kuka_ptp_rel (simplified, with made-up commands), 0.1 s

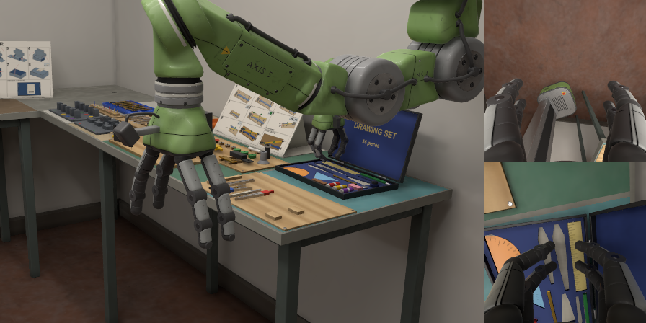R joints 41 4 39 54 138 108 -126, 437 -545 44, 2 -18 -98, -64 -76 13, 30, tips 19 -23 147, 18 23 147, -18 23 147, -18 -22 147. L joints 54 -18 87 46 113 155 -143, 319 530 217, 0 0 -100, 92 -38 0, 126, tips 18 74 147, 18 -74 147, -18 -74 147, -18 74 147. Torso joints 776. Base. Camera -54 1159 495, 40 -88 -26, -91 -42 3

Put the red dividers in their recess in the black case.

R: PTP_REL {A1 -2.25, A2 -1.12, A3 0.65, A4 1.10, A5 -1.58, A6 2.60, A7 5.23}
R: GRIP(29.6)
